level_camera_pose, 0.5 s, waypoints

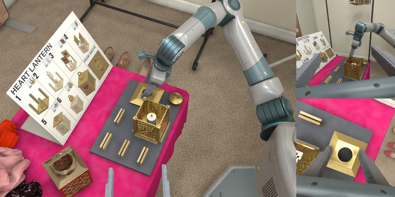R -1 1077 773, -32 95 5, 15 0 99, 69. L -22 834 329, -2 7 100, 99 -10 2, 128. Base. Camera 1150, 1 83 56, 100 -1 0
R500769443468595505515500599069 L494709332498507600599490502128 B500500500

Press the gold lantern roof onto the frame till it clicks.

R500775443
